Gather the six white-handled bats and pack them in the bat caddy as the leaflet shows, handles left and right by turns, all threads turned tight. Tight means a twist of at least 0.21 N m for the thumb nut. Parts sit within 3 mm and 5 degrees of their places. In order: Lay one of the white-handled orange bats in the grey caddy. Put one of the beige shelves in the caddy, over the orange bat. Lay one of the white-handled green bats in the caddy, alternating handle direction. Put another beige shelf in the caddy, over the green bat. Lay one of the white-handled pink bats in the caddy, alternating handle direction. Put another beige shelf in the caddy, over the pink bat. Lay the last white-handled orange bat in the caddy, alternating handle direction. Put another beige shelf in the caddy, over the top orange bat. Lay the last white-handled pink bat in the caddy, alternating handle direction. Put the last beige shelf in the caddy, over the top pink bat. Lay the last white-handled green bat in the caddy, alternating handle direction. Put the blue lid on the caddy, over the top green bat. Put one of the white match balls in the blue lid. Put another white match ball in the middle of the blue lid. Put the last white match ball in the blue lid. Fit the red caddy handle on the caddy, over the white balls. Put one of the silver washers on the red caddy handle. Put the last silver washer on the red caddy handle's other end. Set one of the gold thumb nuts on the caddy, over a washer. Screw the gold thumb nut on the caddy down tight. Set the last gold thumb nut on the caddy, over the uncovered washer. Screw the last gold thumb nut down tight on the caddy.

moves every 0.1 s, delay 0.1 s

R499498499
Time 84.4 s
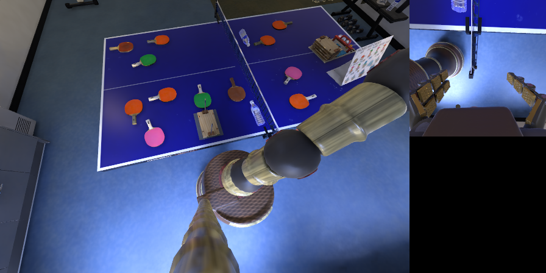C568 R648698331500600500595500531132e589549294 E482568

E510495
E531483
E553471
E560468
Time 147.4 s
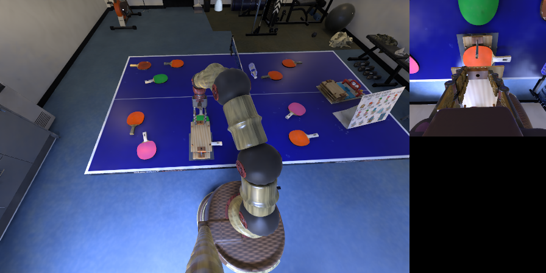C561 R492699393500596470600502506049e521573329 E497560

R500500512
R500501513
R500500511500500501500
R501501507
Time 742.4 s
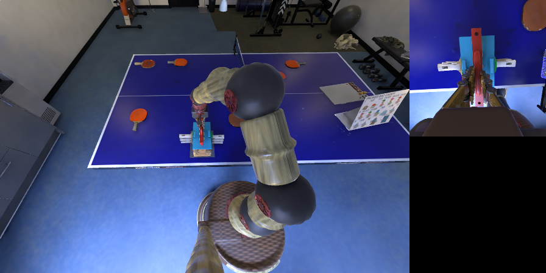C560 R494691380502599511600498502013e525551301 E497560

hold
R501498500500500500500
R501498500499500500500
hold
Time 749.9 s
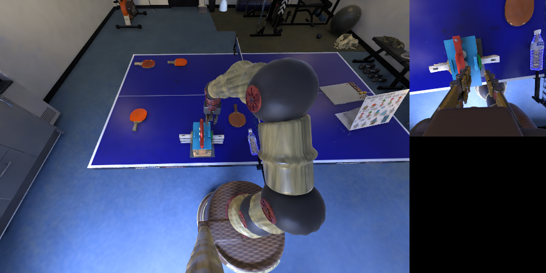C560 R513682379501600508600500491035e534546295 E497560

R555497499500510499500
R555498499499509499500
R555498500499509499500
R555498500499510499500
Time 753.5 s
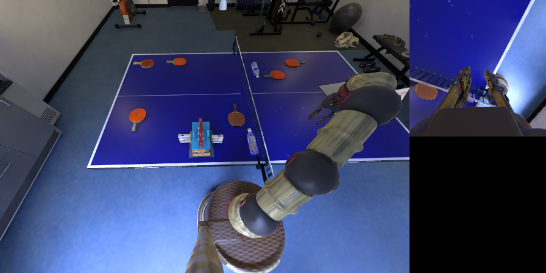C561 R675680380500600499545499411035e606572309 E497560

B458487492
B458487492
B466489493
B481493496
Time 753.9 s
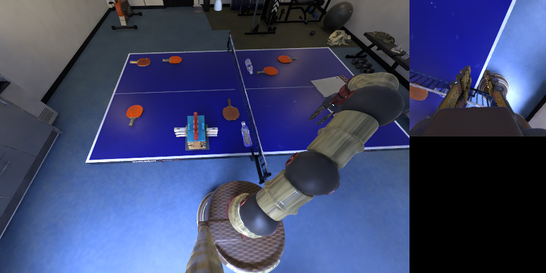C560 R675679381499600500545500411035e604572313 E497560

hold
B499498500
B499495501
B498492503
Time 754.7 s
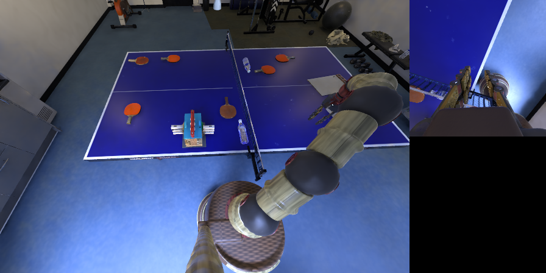C560 R675679381500600500545500411035e605572310 E497560

B494479506
B493476506
B493474506
B492471507
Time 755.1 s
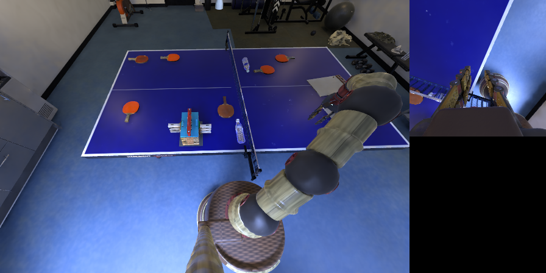C561 R675679381500600500545500411035e605572310 E497560

B491469508
B490467509
B490464509
B490462509
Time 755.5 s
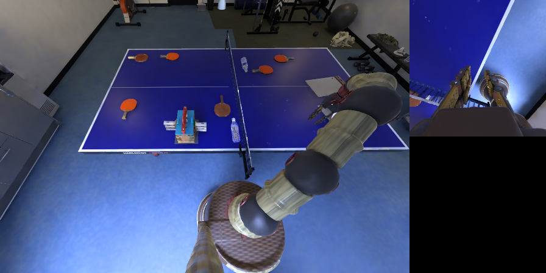C560 R675679381500600500545500411035e604572310 E497560

B489461510
B488459511
B488457511
B488455511
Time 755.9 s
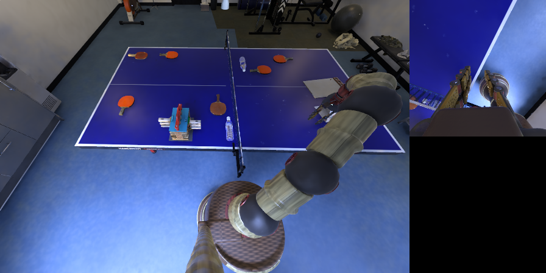C561 R675679381500600500545500411035e604572310 E497560

B487454511
B487452512
B487451513
B486450513
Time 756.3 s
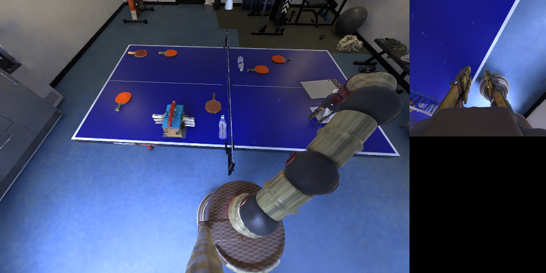C560 R675679381500600500545500411035e603572310 E497560

B485449513
B485448513
B486447513
B486447513
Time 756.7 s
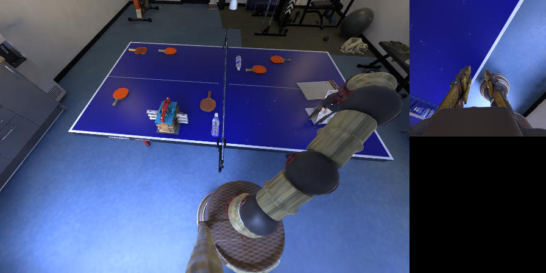C560 R675679381500600500545500411035e603572310 E497560

B485447513
B485446514
B485445514
B485446514
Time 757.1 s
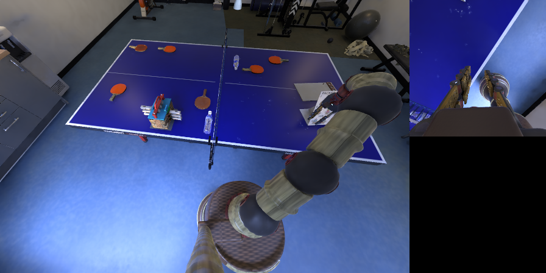C560 R675679381500600500545500411035e603572310 E497560

B485446513
B485446513
B485446514
B485447514
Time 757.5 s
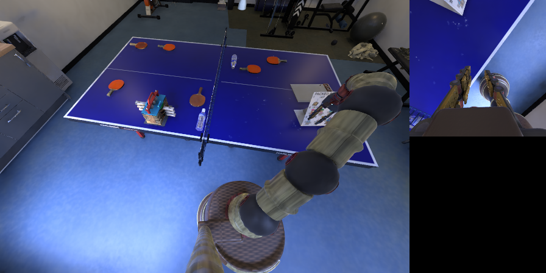C560 R674679381500600500545500411035e603572310 E497560

B486448513
B486449513
B486449513
B486450512
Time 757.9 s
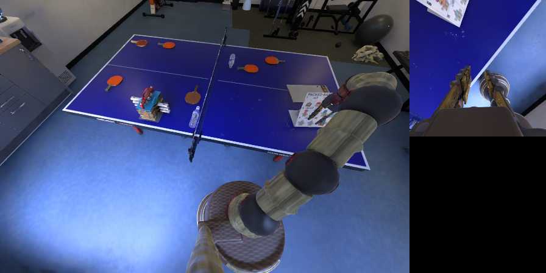C560 R674679381500600500545500411035e603572310 E497560

B486452512
B487453512
B488454512
B488456511
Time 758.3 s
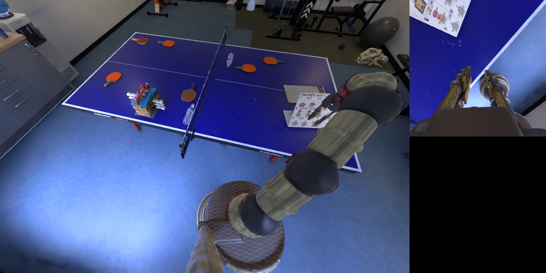C560 R674679381500600500545500411035e603572310 E497560

B488458510
B488459510
B489461510
B490463510
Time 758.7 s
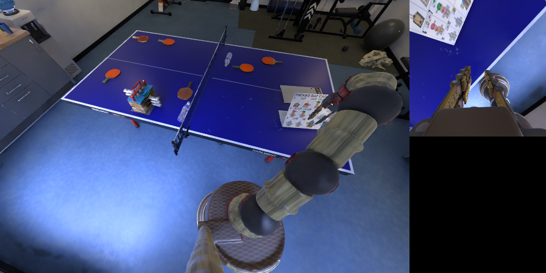C560 R674679381500600500545500411035e603572310 E497560

B490465509
B491468508
B492470507
B492472507
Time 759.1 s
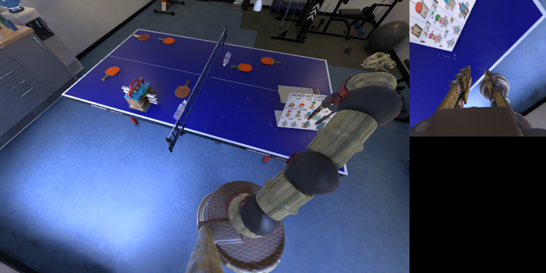C560 R674679381500600500545500411035e603572310 E497560

B493475507
B494477506
B494479505
B494482504
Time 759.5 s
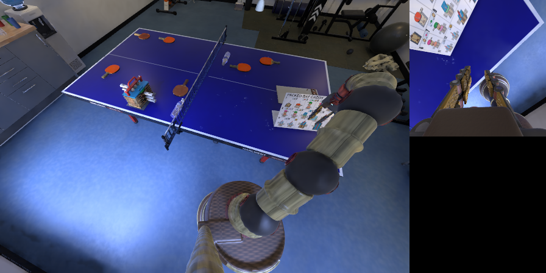C560 R674679381500600500545500411035e604572310 E497560

B495485504
B497487504
B498490503
B498493502
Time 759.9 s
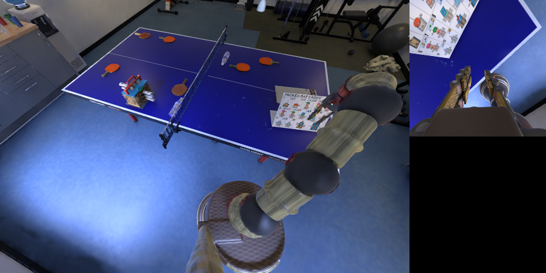C560 R674679381500600500545500411035e604572310 E497560

B498496501
hold
hold
hold
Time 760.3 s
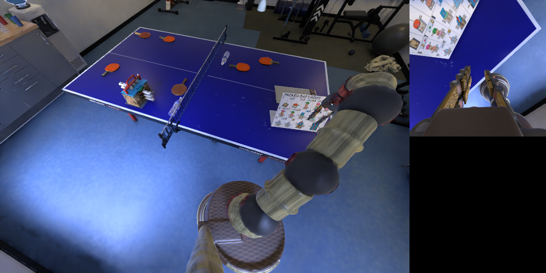C560 R674679381500600500545500411035e605572310 E497560

hold
hold
hold
hold
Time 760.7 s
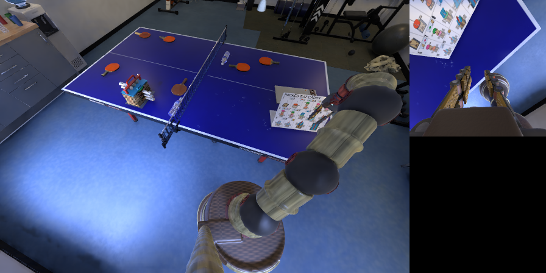C561 R675679381500600500545500411035e605572310 E497560

hold
hold
B499498501
B498494501
B498491502
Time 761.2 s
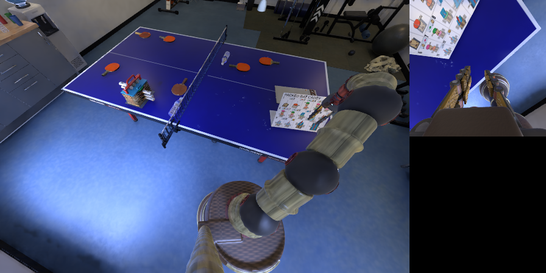C561 R675679381500600500545500411035e606572310 E497560

B497489503
B496487503
B495484504
B494481505
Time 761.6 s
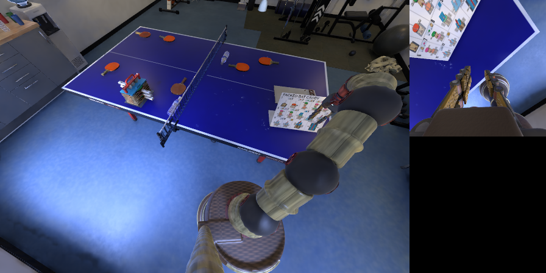C561 R675679381500600500545500411035e605572310 E497560

B494478505
B493476505
B492474506
B492471507
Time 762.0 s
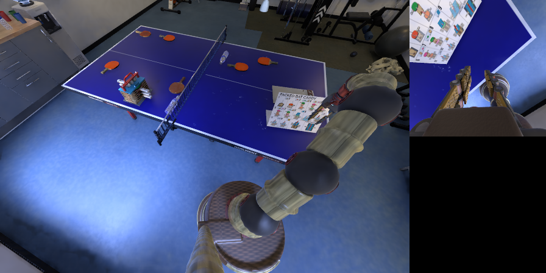C561 R675679381500600500545500411035e605572310 E497560

B491468508
B490466509
B490465509
B489463509
